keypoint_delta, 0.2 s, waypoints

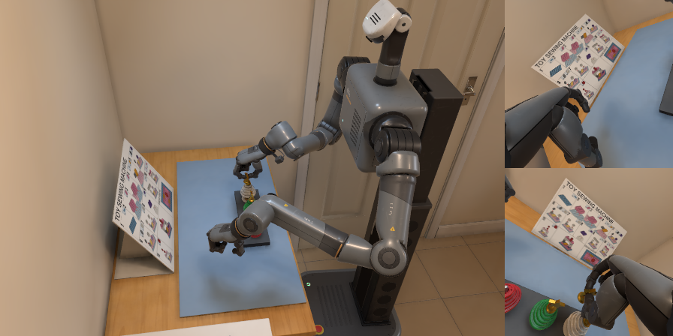R -6 1005 1197, -8 100 2, -100 -8 4, 0, tips 17 34 108, 24 52 109, 6 45 66, -13 42 58. L -64 1031 884, 0 100 0, 93 0 -37, 29, tips 17 -15 108, 27 -77 109, 6 -44 74, -13 -40 67. Base. Camera 1181, 1 63 78, 100 -2 0

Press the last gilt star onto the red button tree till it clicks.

R513495453506501497497501498t500503498i500497498m500499500r500500500 L500500500504500498496500502t500500500i500501500m500500500r500500499 B500500500
